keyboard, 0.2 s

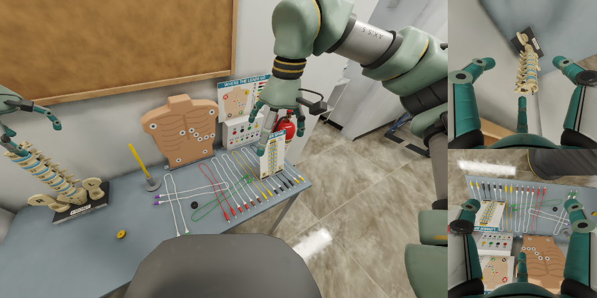R 128 251 327, 0 100 0, -100 0 -2, 142, tips 0 -82 147, 71 41 147, -71 41 147. L -553 268 334, -12 99 7, 40 11 -91, 103, tips 0 64 147, 50 -29 147, -49 -29 146. Base. Camera 1431, 0 69 72, 100 0 0

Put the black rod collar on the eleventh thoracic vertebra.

L> d51 f21 s8 k1 e9 l1 x18 thumb 0 -5 0 index -6 4 0 middle 7 3 0
